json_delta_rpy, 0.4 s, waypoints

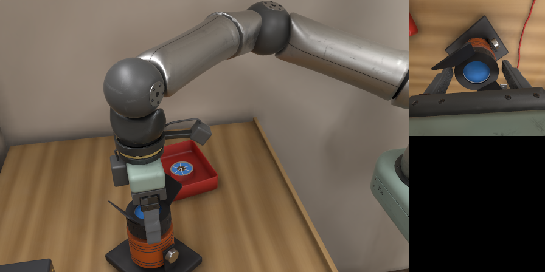R 613 77 116, 0 0 -100, -10 100 0, 86. Camera 600 577 591, -13 -82 -56, -99 16 -1

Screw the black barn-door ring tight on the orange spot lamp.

{"arm": {"position": {"x": 0.1, "y": -0.1, "z": 0.0}, "rotation": {"roll": 0.0, "pitch": 0.0, "yaw": -0.1}, "grip": 0.31}}
